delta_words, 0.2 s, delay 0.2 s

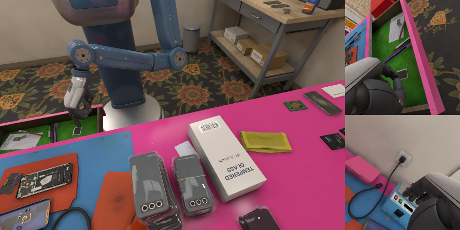R -418 305 160, 2 100 -10, 27 -10 -96, 136, tips 21 -16 175, 30 148 177, 6 149 178, -18 150 173, -40 147 146. L -365 574 527, 32 95 2, 76 -27 59, 0, tips 38 -104 135, 26 -153 174, 9 -62 105, -14 -57 94, -30 -55 85. Camera 1327, -1 75 67, 100 1 0

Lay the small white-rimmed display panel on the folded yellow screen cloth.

R right 0t500500500 L left 17 up 4 near 12 cw 4 tipleft 4 open 39t485572519i495532504m500500500r500500500l500500500
